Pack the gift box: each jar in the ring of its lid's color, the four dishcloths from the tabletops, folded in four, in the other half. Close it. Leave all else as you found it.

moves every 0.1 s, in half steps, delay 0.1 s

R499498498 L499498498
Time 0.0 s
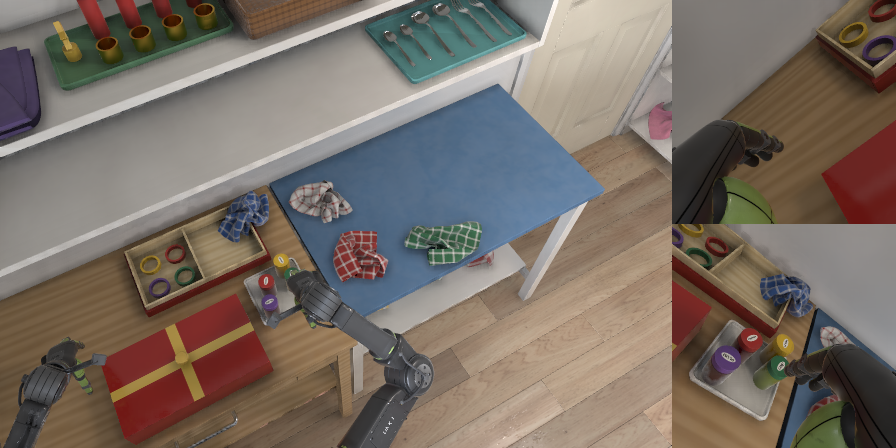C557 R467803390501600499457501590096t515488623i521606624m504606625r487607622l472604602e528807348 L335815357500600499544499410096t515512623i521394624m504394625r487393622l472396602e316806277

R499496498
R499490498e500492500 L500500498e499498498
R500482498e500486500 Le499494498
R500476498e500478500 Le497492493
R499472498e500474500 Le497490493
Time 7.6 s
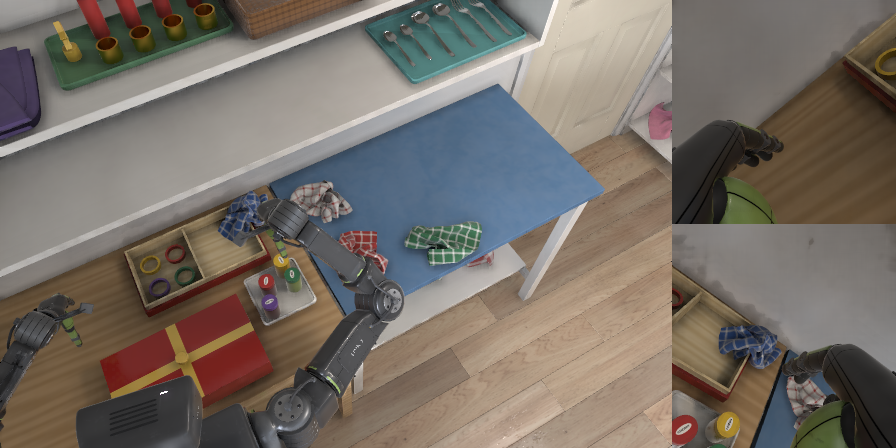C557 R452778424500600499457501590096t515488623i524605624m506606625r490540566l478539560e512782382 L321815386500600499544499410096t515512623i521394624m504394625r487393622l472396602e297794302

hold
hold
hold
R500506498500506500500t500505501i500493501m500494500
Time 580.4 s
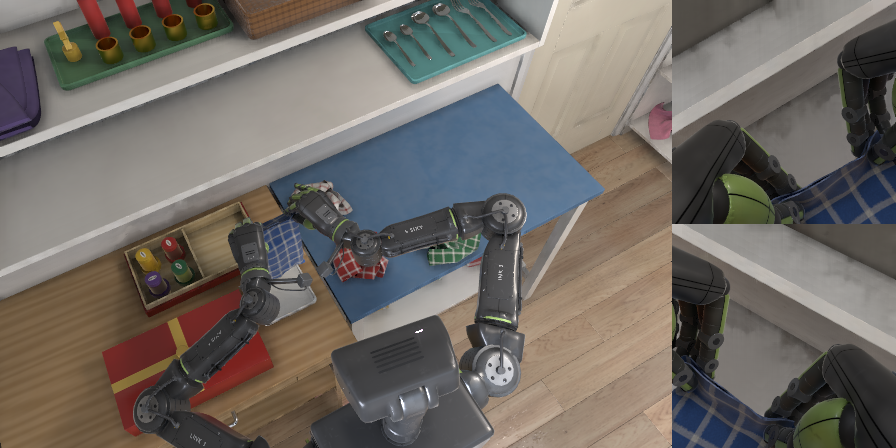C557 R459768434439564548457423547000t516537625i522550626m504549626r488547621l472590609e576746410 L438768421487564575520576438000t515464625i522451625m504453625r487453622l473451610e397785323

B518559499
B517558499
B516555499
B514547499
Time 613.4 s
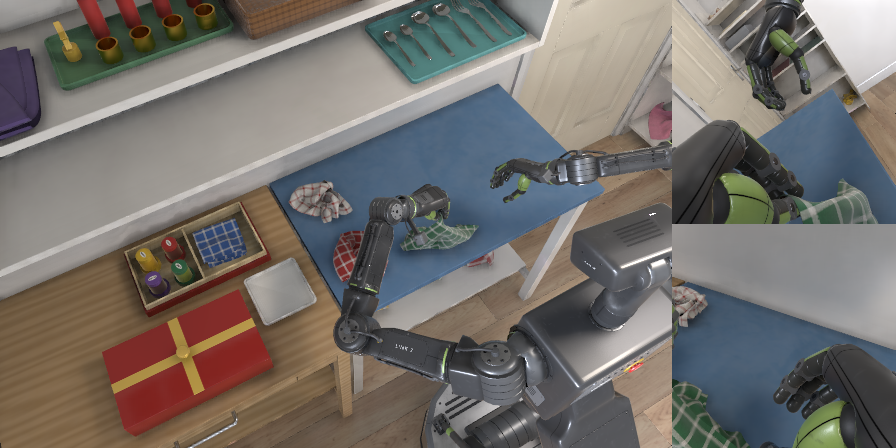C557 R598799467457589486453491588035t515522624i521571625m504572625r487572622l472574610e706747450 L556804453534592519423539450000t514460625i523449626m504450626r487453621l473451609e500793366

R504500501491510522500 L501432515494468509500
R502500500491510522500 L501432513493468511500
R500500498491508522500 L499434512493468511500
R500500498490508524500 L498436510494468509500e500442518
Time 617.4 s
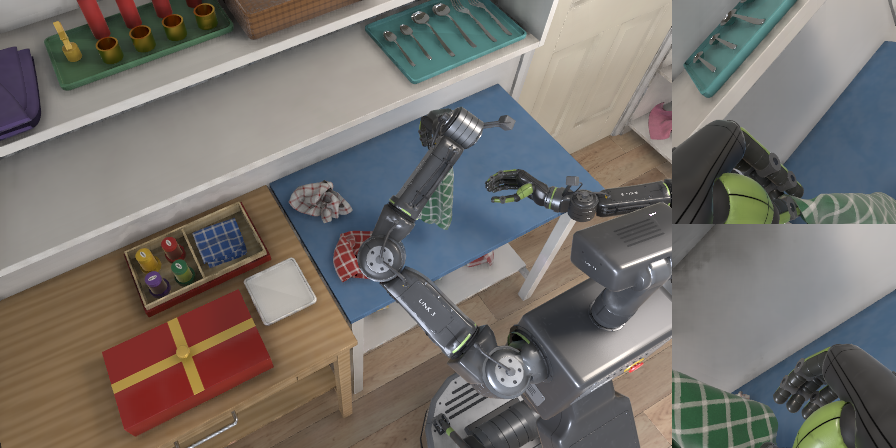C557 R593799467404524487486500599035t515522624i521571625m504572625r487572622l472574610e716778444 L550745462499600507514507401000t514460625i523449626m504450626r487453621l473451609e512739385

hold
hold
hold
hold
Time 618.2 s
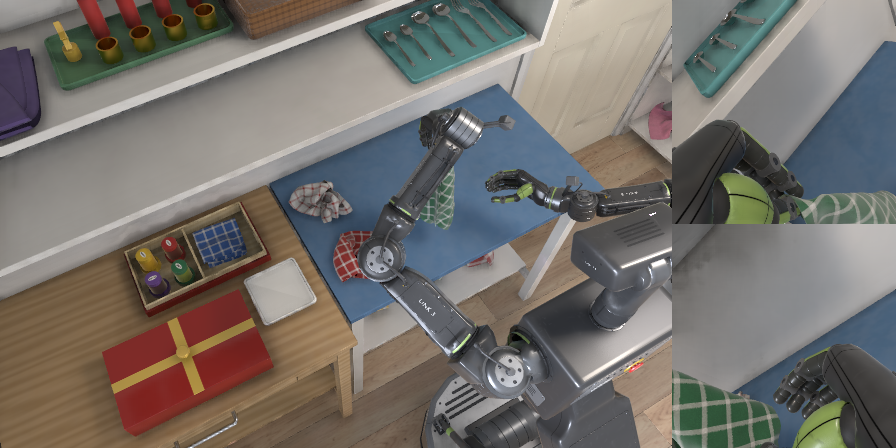C557 R593799467404524487486500599035t515522624i521571625m504572625r487572622l472574610e716778444 L550745462499600507514507401000t514460625i523449626m504450626r487453621l473451609e512739385

hold
hold
hold
hold
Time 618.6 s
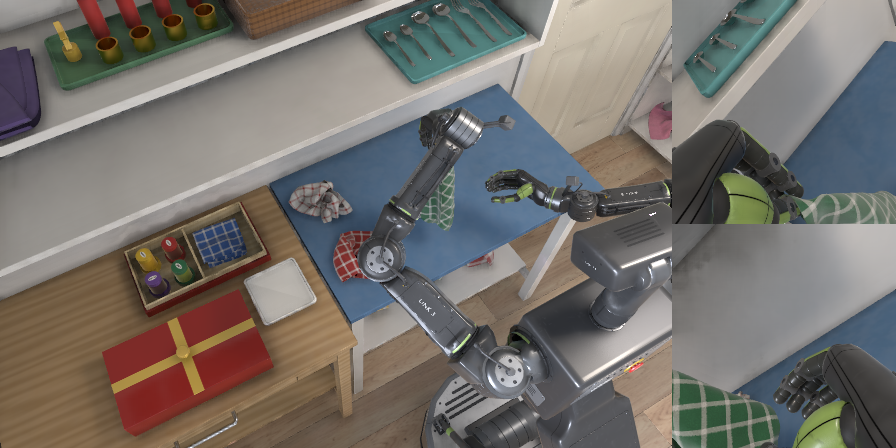C557 R593799467404524487486500599035t515522624i521571625m504572625r487572622l472574610e716778444 L550745462499600507514507401000t514460625i523449626m504450626r487453621l473451609e512739385

hold
hold
hold
hold
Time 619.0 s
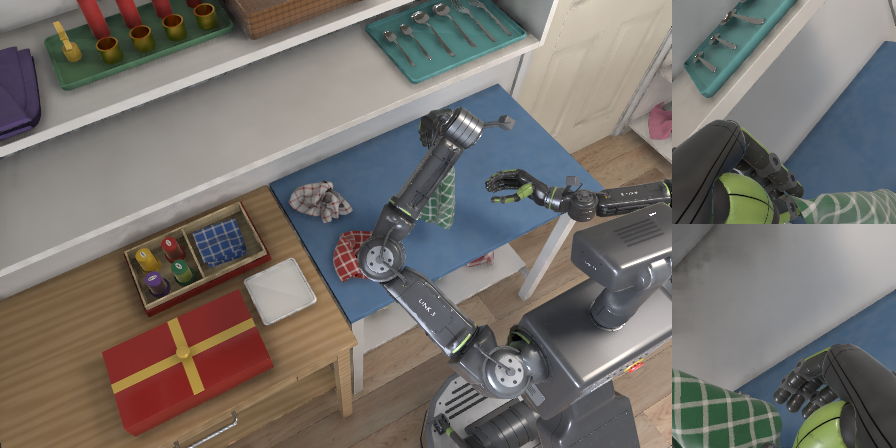C557 R593799467404524487486500599035t515522624i521571625m504572625r487572622l472574610e716778444 L550745462499600507514507401000t514460625i523449626m504450626r487453621l473451609e512739385

hold
hold
hold
hold
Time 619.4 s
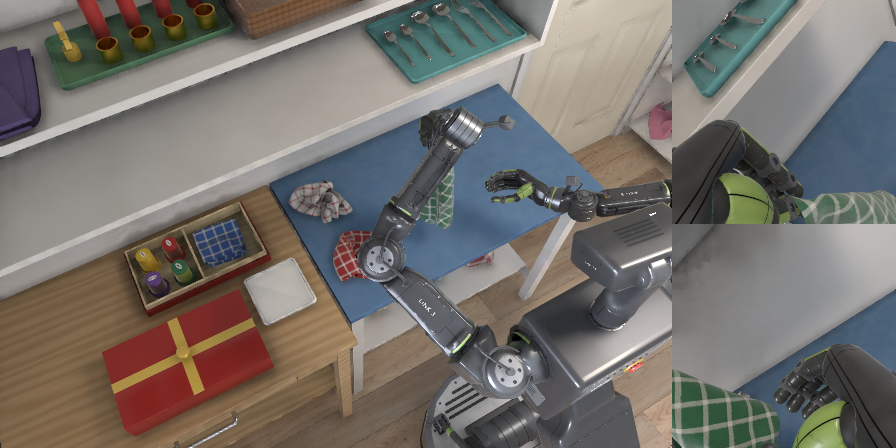C557 R593799467404524487486500599035t515522624i521571625m504572625r487572622l472574610e716778444 L550745462499600507514507401000t514460625i523449626m504450626r487453621l473451609e512739385

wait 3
R495496497500502500500 L497498497500490500500
R493494494500504500500e493514503 L495498497500480500500
R490494491500506500500 L495498497500476500500
R490494491500506500500 L495498497500474500500e512482503
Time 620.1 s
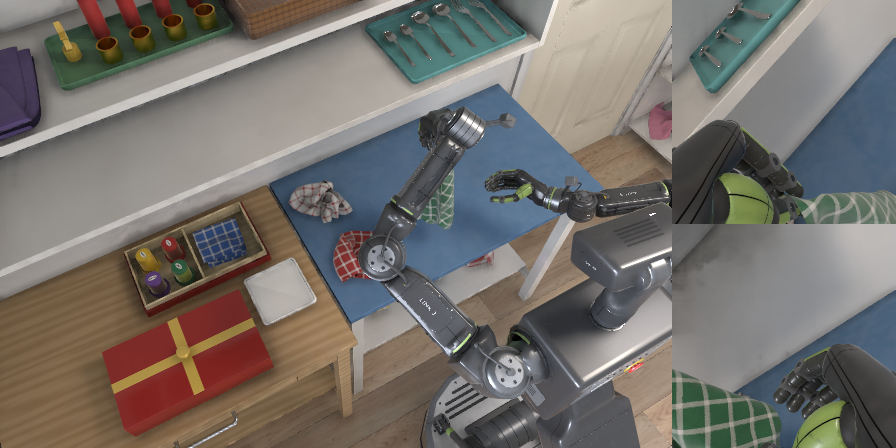C557 R592799467404524488488500599035t515522624i521571625m504572625r487572622l472574610e715779445 L550745462499600507521507402000t514460625i523449626m504450626r487453621l473451609e513739385

R489492493500506500500 L497498497500472500500
R490492491500506500500e484516507 L494496499500470500500
R488490491500506500500e484520507 L494498499500470500500
R490492491500506500500e486516507 L494498499500470500500
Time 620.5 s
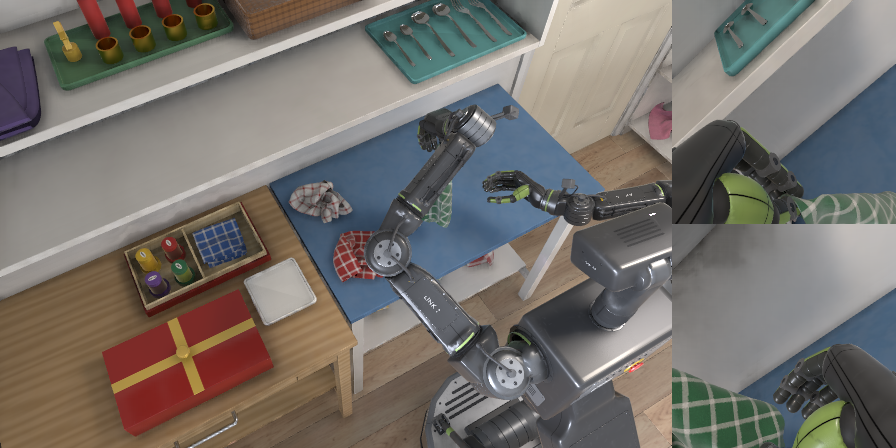C557 R590798466403524492492500600035t515522624i521571625m504572625r487572622l472574610e712782446 L549745462497600506540507409000t514460625i523449626m504450626r487453621l473451609e516735386

R489492493e482514506 L495498497500472500500
R489492493500506498500e484516507 L497498497500474500500e518480502
R488490491500506498500e482518508 L495498497500472500500e519470498
R488492491500506500500e482518508 L495498497500470502500e521466497
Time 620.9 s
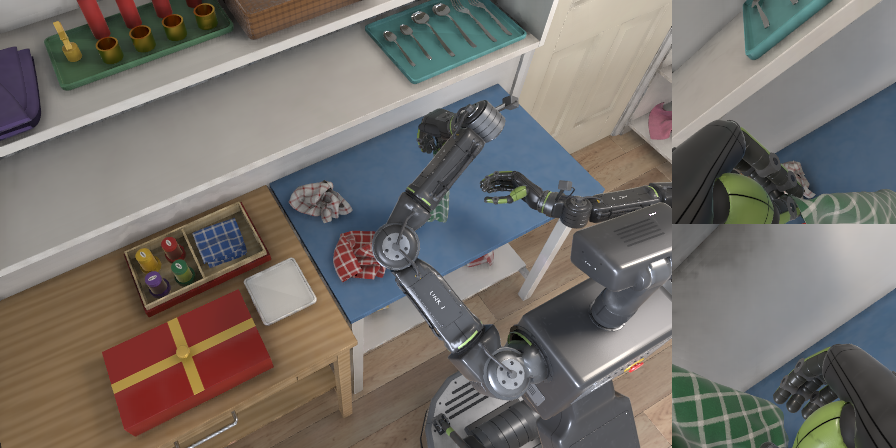C557 R587797465403525496496500600035t515522624i521571625m504572625r487572622l472574610e709785448 L548745463496600506559507419000t514460625i523449626m504450626r487453621l473451609e519732388

R488492491500506500500e480518508 L494498499502470500500e523468497
R490492491502506500500e480520506 L496498499500472500500e525470498
R490492491502506500500e480520506 L494498499500472500500e527472498
R489492493500506500500e480518506 L495496497500472500500e529472499
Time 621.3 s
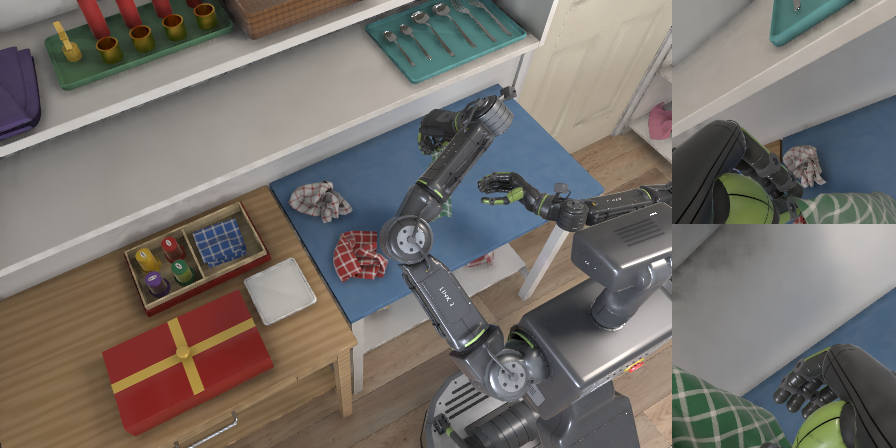C557 R585795464403525500500500600035t515522624i521571625m504572625r487572622l472574610e705789449 L547745463495600505575507434000t514460625i523449626m504450626r487453621l473451609e524725387

R488492491498506500500 L495498497500472500500e531474501
R488492491500506500500 L495498497500472500500e533476501
R488492491 L494498499500472500500e534478504
R488492491500504500500 L494498499500472500500e536478504
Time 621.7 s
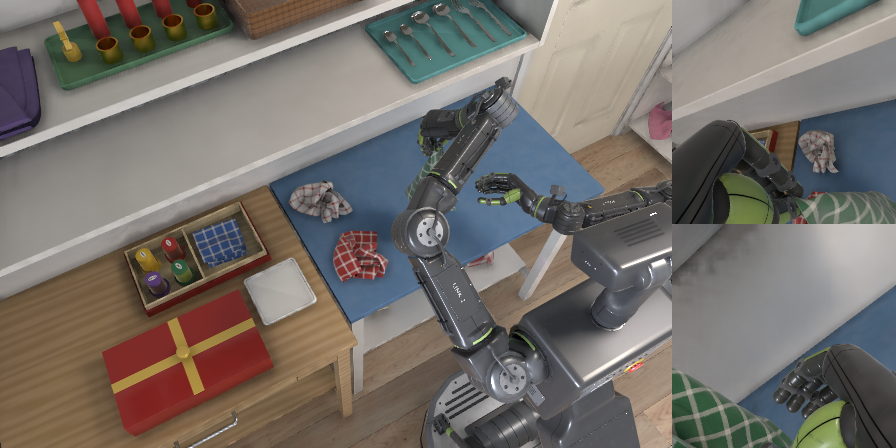C557 R583794463403525505505500600035t515522624i521571625m504572625r487572622l472574610e701792451 L546745463494600503587507451000t514460625i523449626m504450626r487453621l473451609e530719387

R489490493500506500500 L495498497502472500500
R489492493500506498500 L495498497502472500500e533490510
R489492493500506498500 L494498499500472500500e537490511
R490492491500506500500 L494498499500474502500e539492511
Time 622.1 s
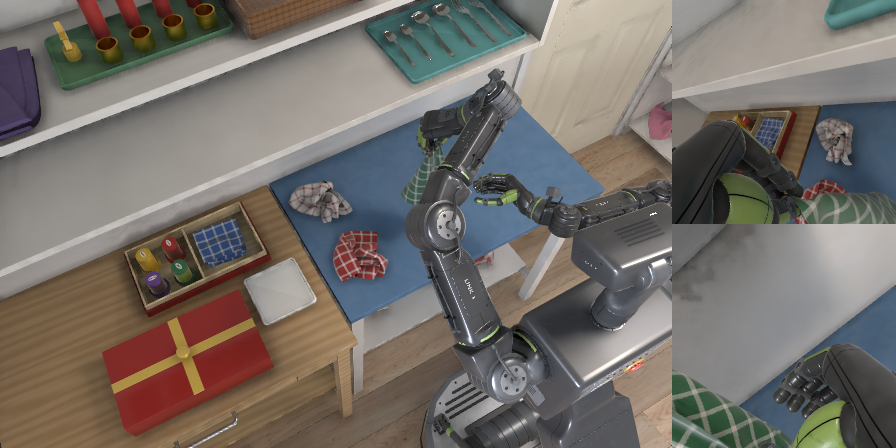C557 R581793462404526508509500600035t515522624i521571625m504572625r487572622l472574610e696794452 L545745463494600503595507470000t514460625i523449626m504450626r487453621l473451609e537716388

R492494492 L497498497500478502500
R493496494500504500500 L497496495500484500500
hold
R497496497 L497498497500498500500
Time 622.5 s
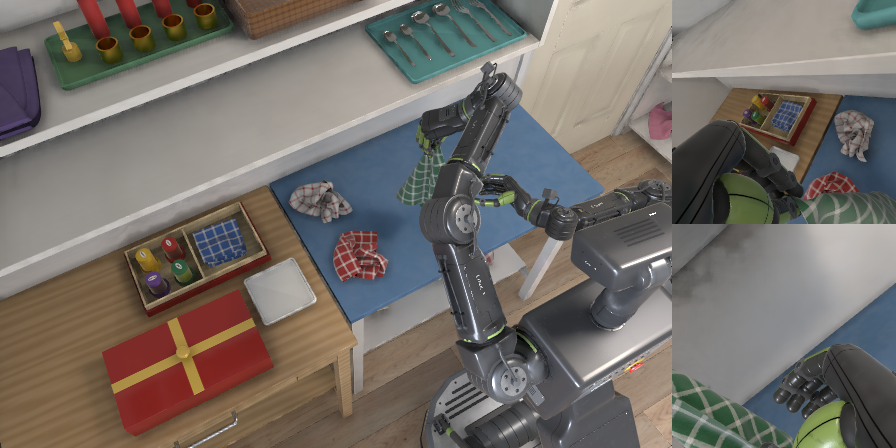C557 R579792461404526511512501599035t515522624i521571625m504572625r487572622l472574610e691796454 L544745463493600501599507487000t514460625i523449626m504450626r487453621l473451609e543715390

L499498498
hold
hold
L499498496
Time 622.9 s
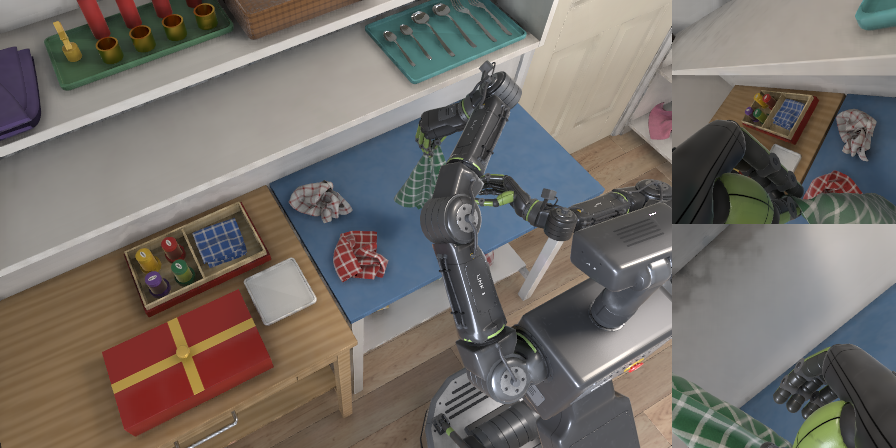C557 R579792461404526512512501599035t515522624i521571625m504572625r487572622l472574610e691796454 L544745463493600501599507487000t514460625i523449626m504450626r487453621l473451609e544715391

hold
R499498498
hold
hold
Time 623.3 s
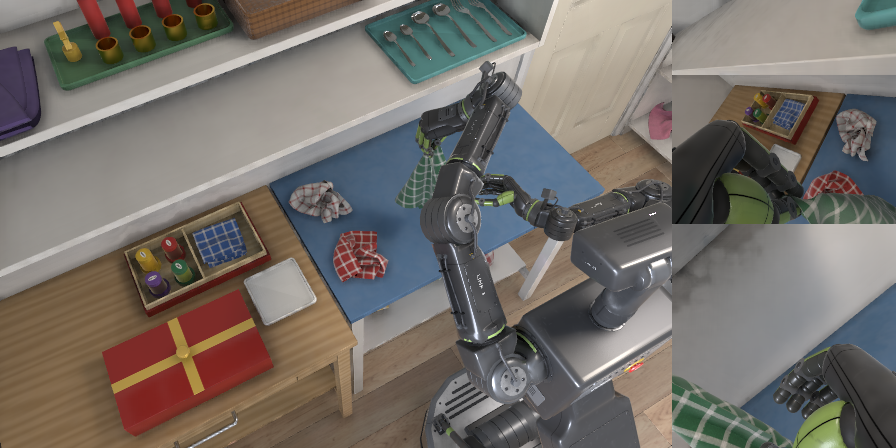C557 R579792462404526512512501599035t515522624i521571625m504572625r487572622l472574610e691796454 L544745463493600501599507487000t514460625i523449626m504450626r487453621l473451609e544715391

hold
hold
hold
hold
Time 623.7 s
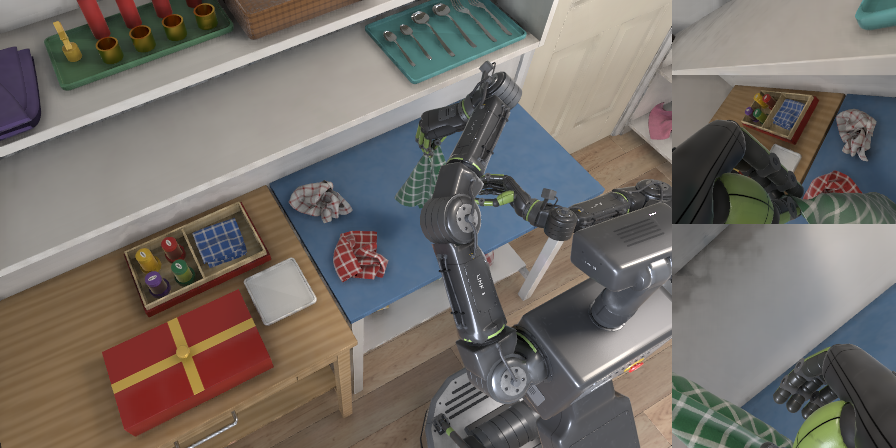C557 R579792462404526512512501599035t515522624i521571625m504572625r487572622l472574610e691796454 L544745463493600501599507487000t514460625i523449626m504450626r487453621l473451609e544715390

hold
hold
hold
hold
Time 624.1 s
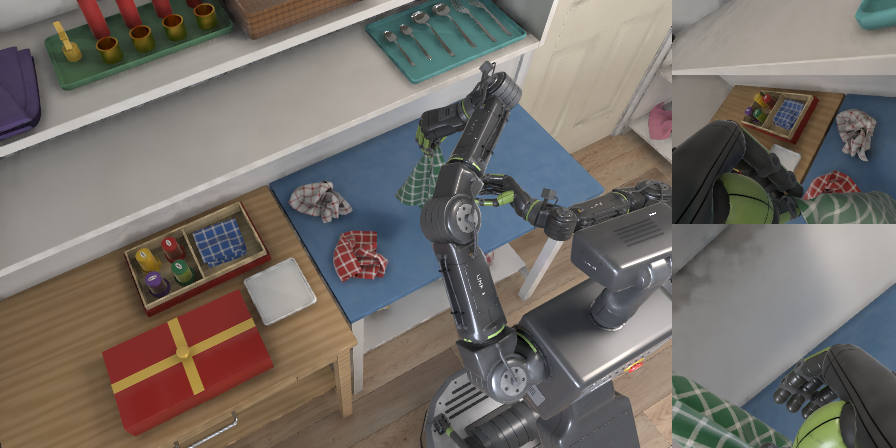C557 R579792462404526512512501599035t515522624i521571625m504572625r487572622l472574610e691796454 L544745463493600501599507487000t514460625i523449626m504450626r487453621l473451609e544715390

hold
hold
hold
hold
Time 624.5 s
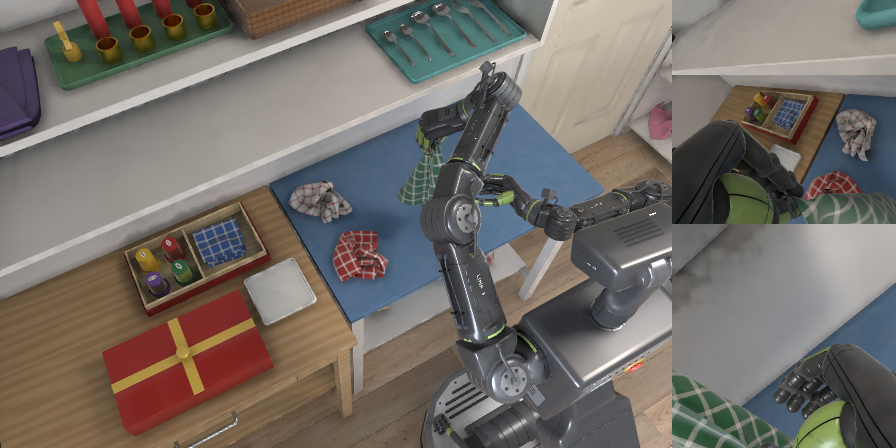C557 R579792462404526512512501599035t515522624i521571625m504572625r487572622l472574610e691796454 L544745463493600501599507487000t514460625i523449626m504450626r487453621l473451609e544715390

hold
R491500496502494500500t500501500r500499500l500499500
R481502494501488502500t500506499i500498500m500498499
R475504492500486502500t500501500i500501500m500499500
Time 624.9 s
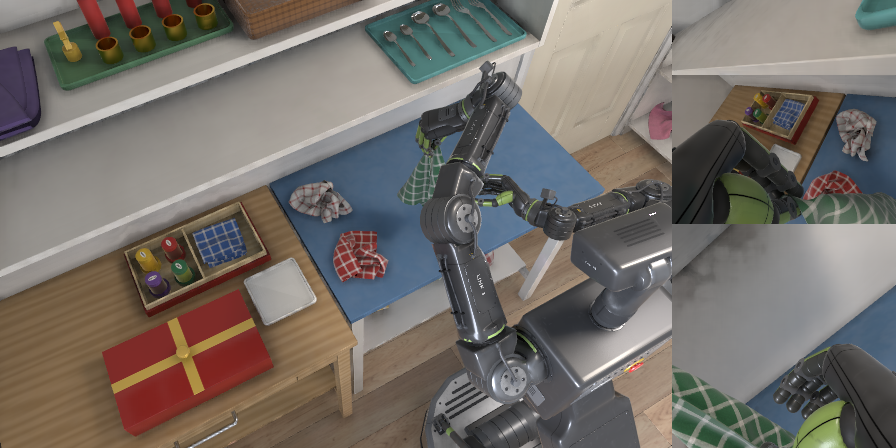C557 R577792461404525509510500600035t515522624i521571625m504572625r487572622l472574610e691796454 L544745463493600501599507487000t514460625i523449626m504450626r487453621l473451609e544715391

R473504492500486502500t500505500i500498500m500499500
R473504494502490500500t500498500i500500501
R473504494502494500500i500499500
R472504496t500497500
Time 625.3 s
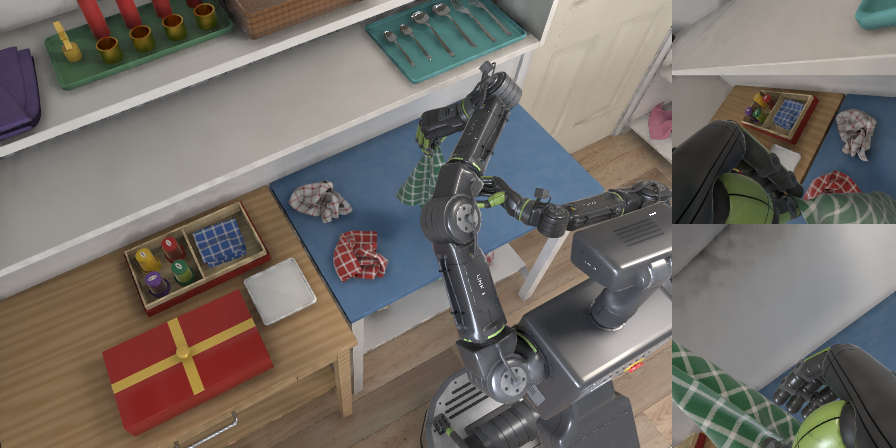C557 R572793460403524501501500600030t515525624i521570626m504571625r487571622l472574610e689797454 L544745463493600501599507487000t514460625i523449626m504450626r487453621l473451609e544715391

R474504496
R474504496
R474504496
R476504498e476520497
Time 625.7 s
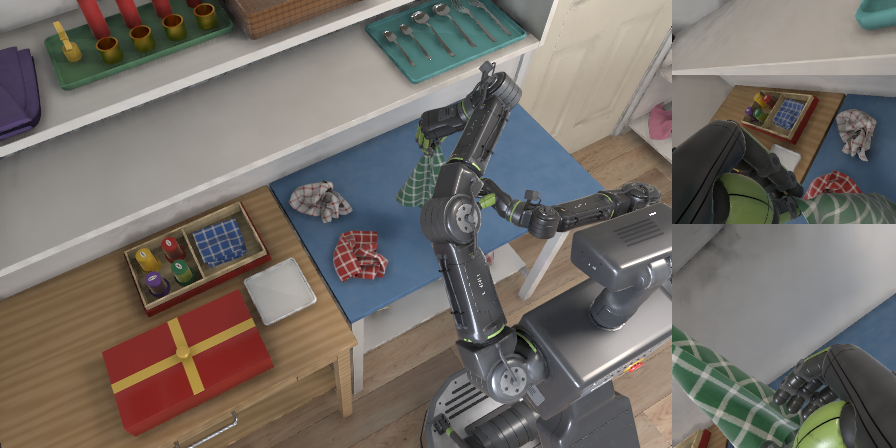C557 R566795460403524500500500600032t515523624i521570625m504571625r487571622l472573610e684799455 L544745463493600501599507487000t514460625i523449626m504450626r487453621l473451609e544715390

R478504497e479522495
Re488512497
R497498497500500500500
hold
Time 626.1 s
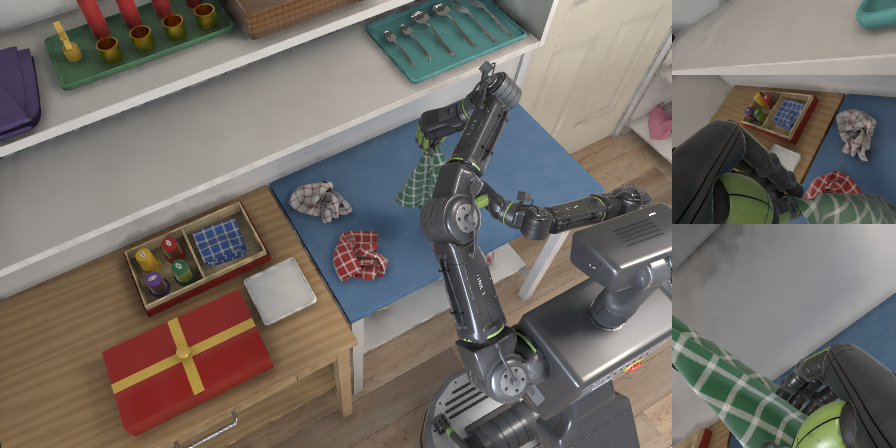C557 R563796460403524500500500600032t515523624i521570625m504571625r487571622l472573610e679802454 L544745463493600501599507487000t514460625i523449626m504450626r487453621l473451609e544715390

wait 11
Rm500499500r500498500
Rt500504500i500496500m500495500r500495500l500496500
Rr500495500
R499498498i500496500m500495500r500495500l500496500
Rt500503500i500496500m500495500r500495500l500495499
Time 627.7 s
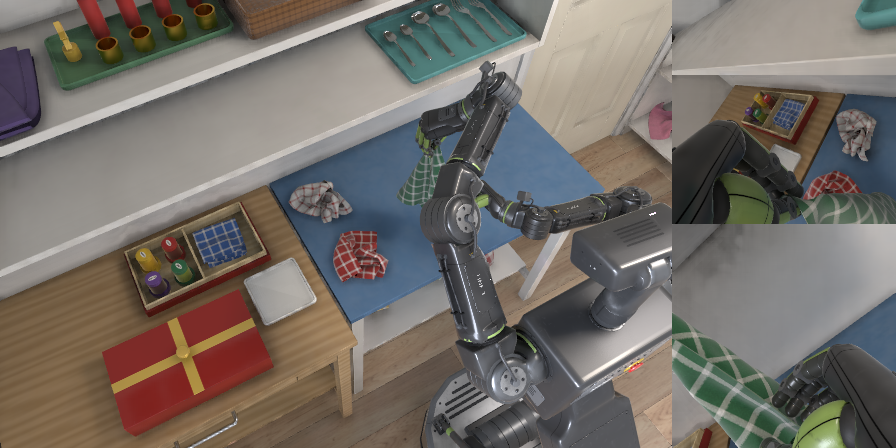C557 R563796460403524500500500600025t515526624i521567625m504566625r487567622l472570610e679802454 L544745463493600501599507487000t514460625i523449626m504450626r487453621l473451609e544715390

Rt500503500i500496500m500495500r500495500l500495500
Rt500503500i500496500m500495500r500494500l500494500
Rt500504500i500496500m500495500r500494500l500495500
Ri500496500m500495500r500494500l500494500
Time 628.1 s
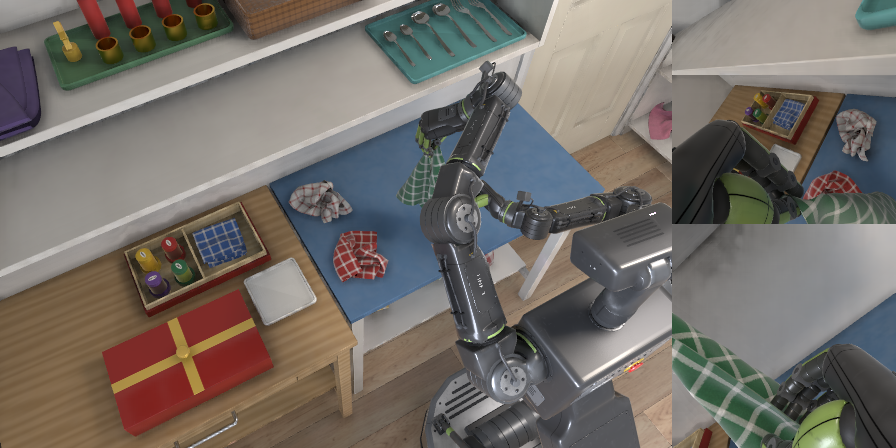C557 R563796460403524500500500600018t515529624i521563625m504561625r487561622l472565609e679802454 L544745463493600501599507487000t514460625i523449626m504450626r487453621l473451609e544715390

Rt500504500i500496500m500495500r500494500l500494500
Rt500504500i500495500m500495500r500494500l500494500
Rt500504500i500495500m500495500r500495500l501494500
Rt500504500i500495500m500495500l501495500
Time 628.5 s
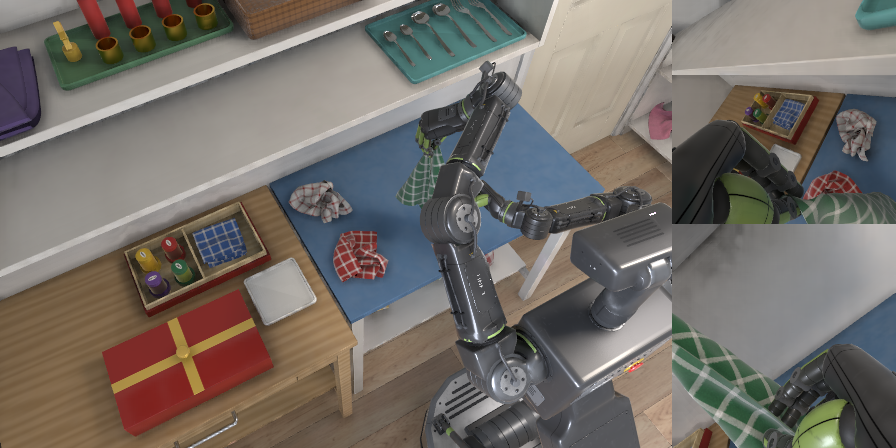C557 R563796460403524500500500600007t515534624i521557625m504554625r487553622l472557609e679802454 L544745463493600501599507487000t514460625i523449626m504450626r487453621l473451609e544715390

Rt500504500i500495500
Rt500504500i500495500m500495500r500496500l500496500
Rt500504500i500495499l500496500
Rt500505500i500494499m500496500
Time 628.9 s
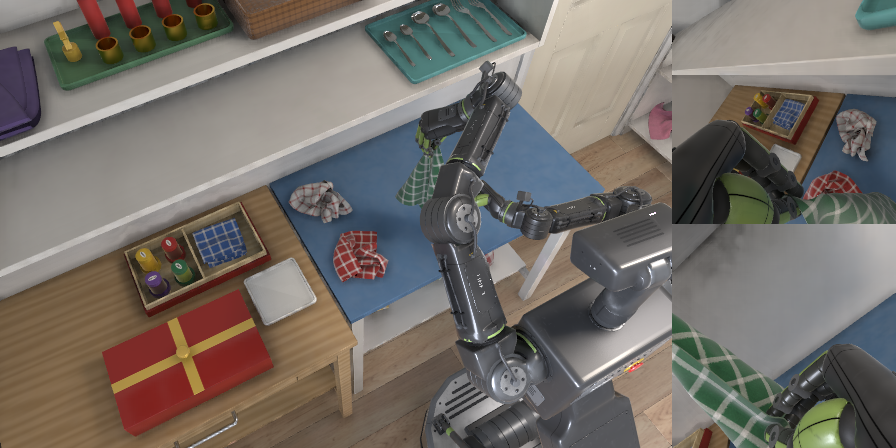C557 R563796460403524500500500600000t515538624i521552626m504550626r487550622l473552610e679802454 L544745463493600501599507487000t514460625i523449626m504450626r487453621l473451609e544715390

R498498500t500506500
hold
Rt500508498m500497498
Rt501512495i499493497m500495497
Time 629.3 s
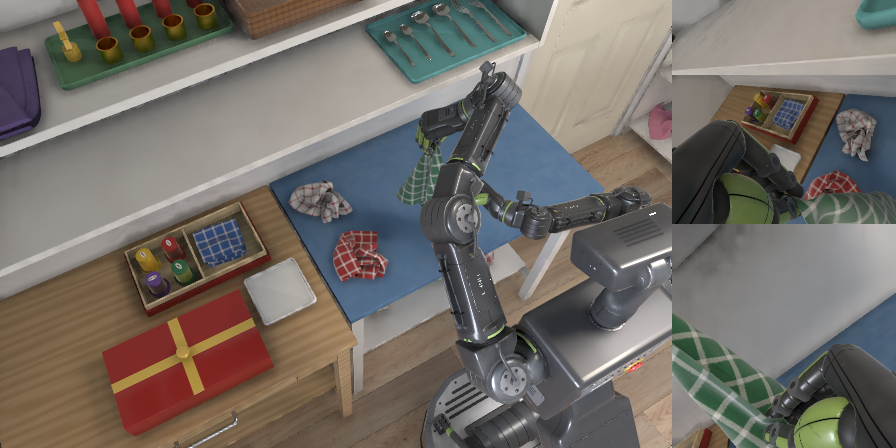C557 R563796460403524500500500600000t515538626i522551626m504549627r487547622l473549610e679802454 L544745463493600501599507487000t514460625i523449626m504450626r487453621l473451609e544715390

Rt501516494i498491497
hold
R498498500t501515495
hold
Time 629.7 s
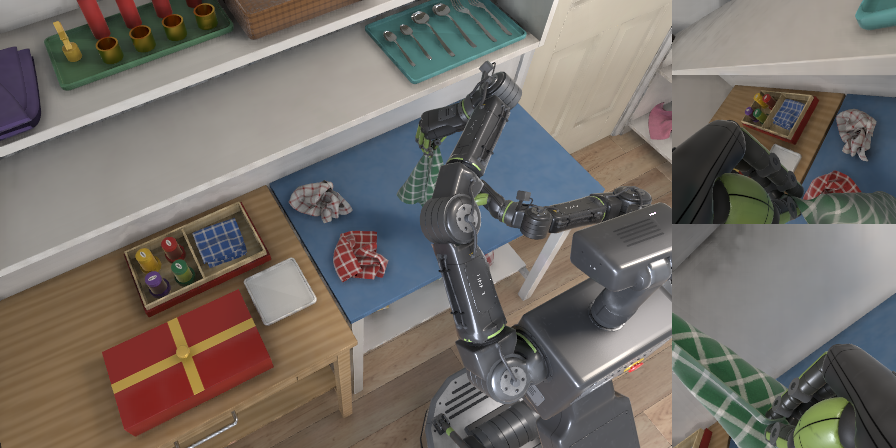C557 R562796460403524500500500600000t515539625i521551626m503548626r487547622l473549610e679802454 L544745463493600501599507487000t514460625i523449626m504450626r487453621l473451609e544715390

hold
Rm501496498
hold
R499498498
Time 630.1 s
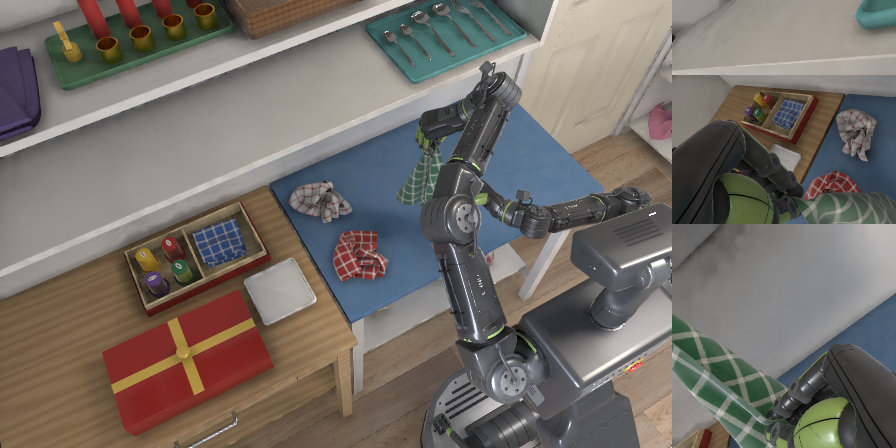C557 R562796460403524500500500600000t515539625i521550626m503547626r487547622l473549610e679802454 L544745463493600501599507487000t514460625i523449626m504450626r487453621l473451609e544715390

hold
hold
hold
hold
hold
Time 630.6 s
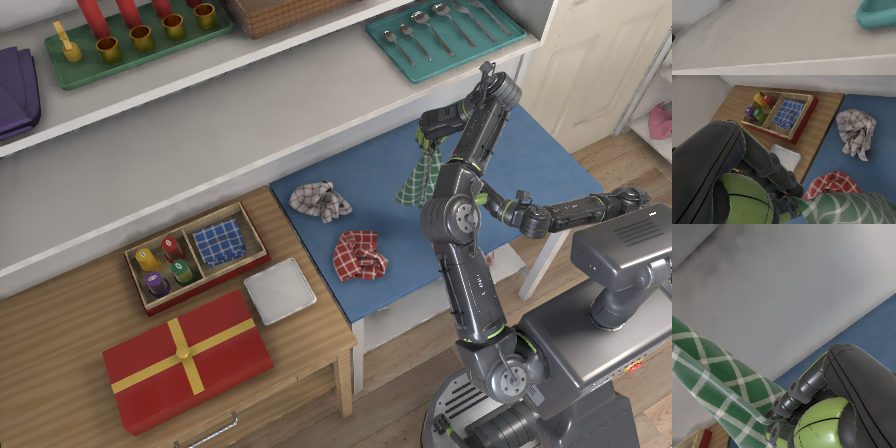C557 R562796460403524500500500600000t515539625i521550626m504548626r487547622l473549610e679802454 L544745463493600501599507487000t514460625i523449626m504450626r487453621l473451609e544715390

hold
hold
hold
R502494499501500494500 L492502498504508501500
R505490497503502486500 L485506501505518503500
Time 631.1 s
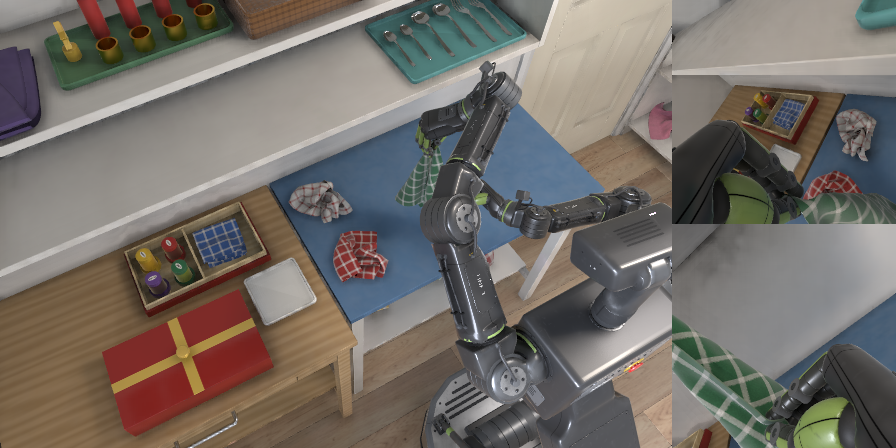C557 R562796460403524500500500600000t515539625i521550626m504548626r487547622l473549610e679802454 L544745463493600501599507487000t514460625i523449626m504450626r487453621l473451609e544715390

R505488497506502481500 L479508501507524504500
R505488495507502477500 L475510502509528504500
R505486495508502475500 L475512502509530506500e453498471
R505486495508502475500 L477512503509530506500e456500469
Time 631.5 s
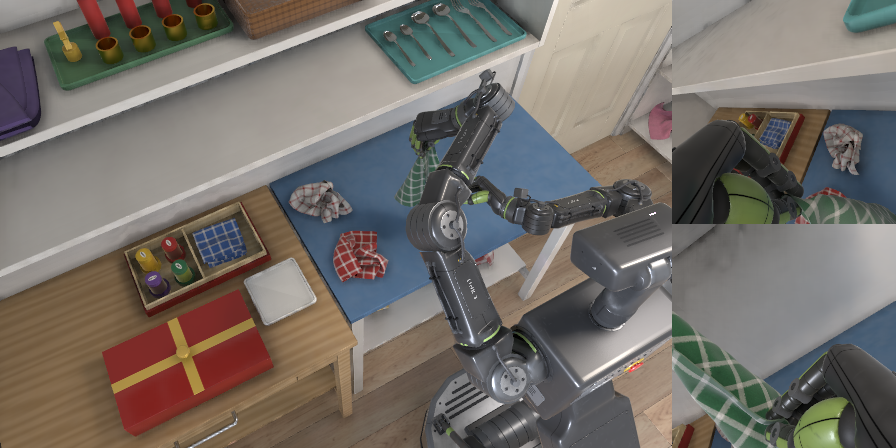C557 R564794461407536503501496600000t515539625i521550626m504547626r487547622l473549610e677797457 L540747465491599507595511472000t514460625i523449626m504450626r487453621l473451609e535715386

R505484497507504477500 L479512503511530505500
R504484499507504477500 L479514503509530504500
R504484499507502477500 L479514503509530506500
R505484497507502477500 L479514503511530507500
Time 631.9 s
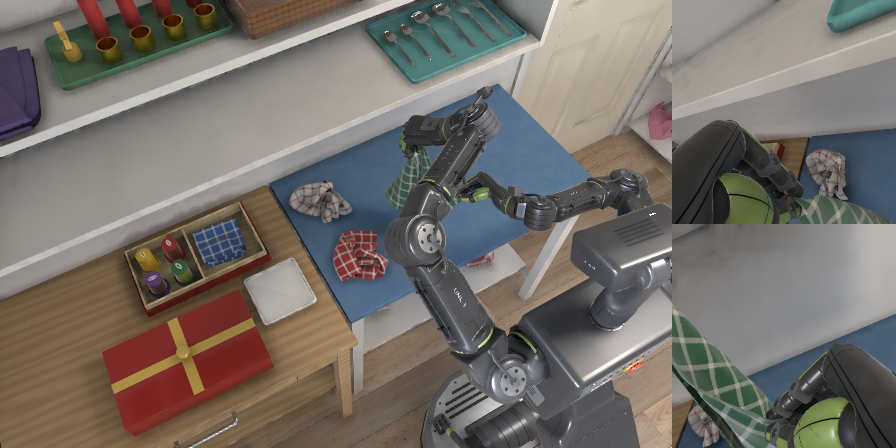C557 R565792461414551507503490599000t515539625i521551626m504547626r487547622l473549610e673790460 L535750466489598516586518453000t514460625i523449626m504450626r487453621l473451609e525716379

R503484497507502477500e476460513 L479514503511530507500
R502484499507502477500 L479514503509530504500
R502484499507504477500 L479514503509528504500
R502484499507504477500 L481514502509530506500
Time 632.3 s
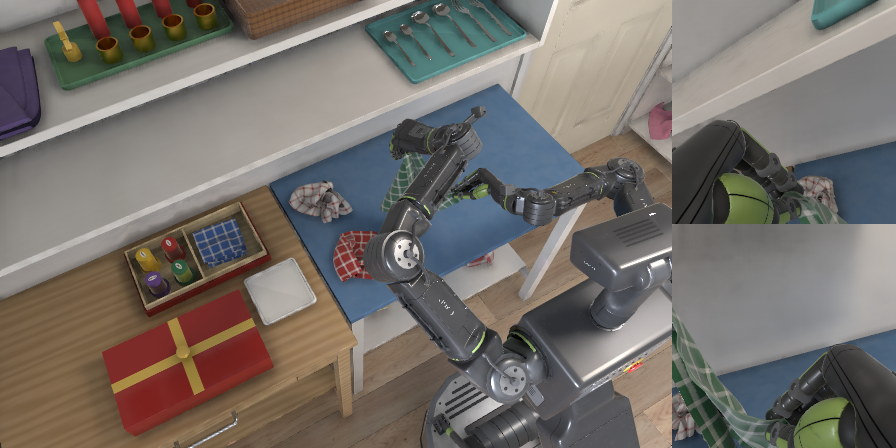C557 R566790461424564511502485599000t515539625i521551626m504547626r487547622l473549610e668783463 L530754468489596526573526436000t514460625i523449626m504450626r487453621l473451609e515720373

R500482498507502477500 L483516502509530506500e464522471
R502482499507502477500 L481516502509530504500
R502482499507502477500 L481516504511530505500
R500484498508504475500 L481516504511528507500
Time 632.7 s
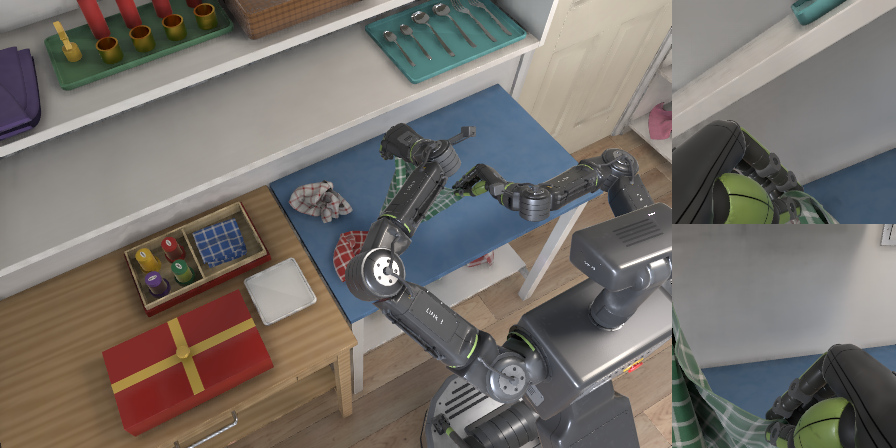C557 R567787461437576517501479598000t515539625i521551626m504547626r487547622l473549610e662776464 L526758469491594534556533424000t514460625i523449626m504449626r487453621l473451609e507725367

R500482500508504475500 L483518502509528506500
R500482498507502477500 L483516502509530506500
R500482498507502479500e472464498 L485516505509530506500
R500482500507502477500e476452497 L485518505509530504500
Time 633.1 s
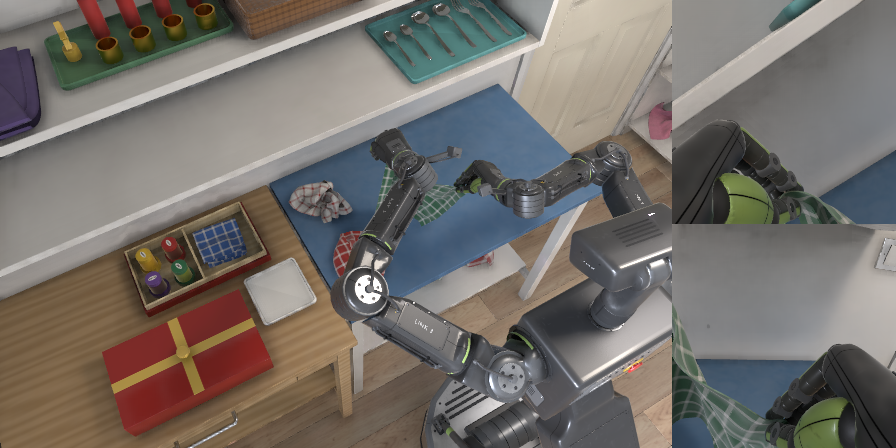C557 R567784462451585522499474596000t515539625i521551626m504547626r487547622l473549610e655769464 L522762471495591542536541416000t514460625i523449626m504449626r487453621l473451609e500733361

R498482500507502477500e479440495 L485518505509530504500
R498482500507504477500e478432491 L485520503509530504500
R498480500507504477500e475432486 L487518503511530507500
R498480500507502477500e479438485 L485520503511528507500
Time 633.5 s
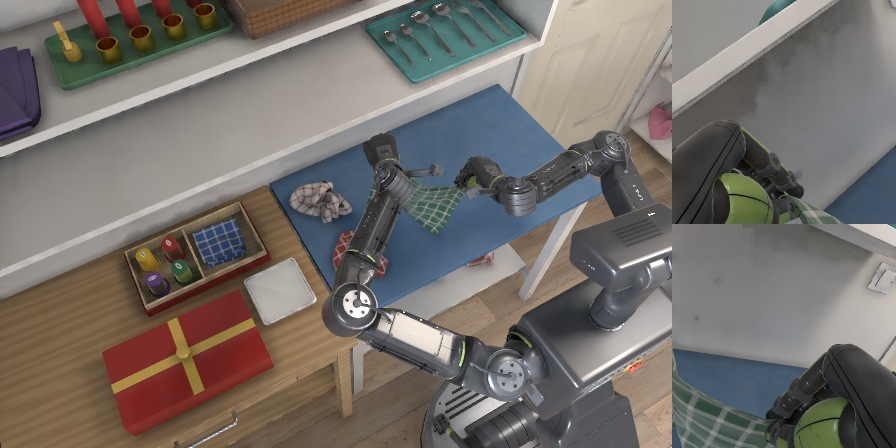C557 R567781462467590528496469595000t515539625i521551626m504547626r487547622l473549610e649756463 L519766472502588548515547413000t514460625i523449626m504449626r487453621l473451609e496739356

R498480500507502477500e479442483 L487522503509530506500
R498480500507502477500e476442478 L488520506509530504500
R498482501507502479500e479444477 L488518506509526504500
R498482501506502481500e479448475 L489516504509524506500
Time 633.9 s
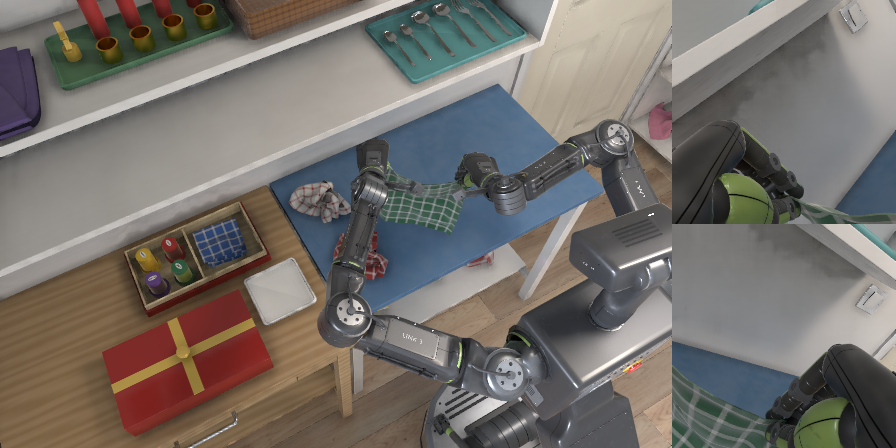C557 R567777462483593534492465593000t515539625i521551626m504547626r487547622l473549610e645743459 L516771473509584553494553416000t513460625i523449626m504449626r487453621l473451609e493744354

R498486500504502484500e482460479 L493512503507520506500
R500490500503502488500e487472485 L498508501505516503500
Re494488492
R504496499 L502500499
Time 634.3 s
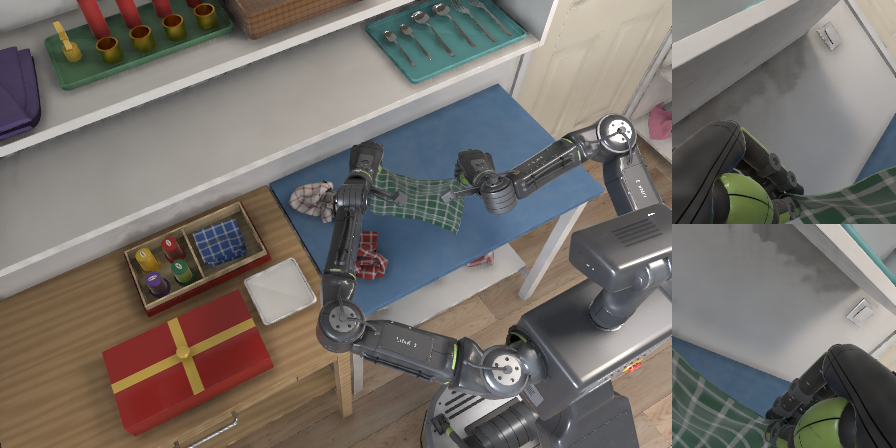C557 R566774463495593537489463592000t515539625i521551626m504547626r487547622l473549610e641734454 L513774474515582555480557420000t513460625i523449626m504449626r487453621l473451609e491754355

hold
hold
hold
hold
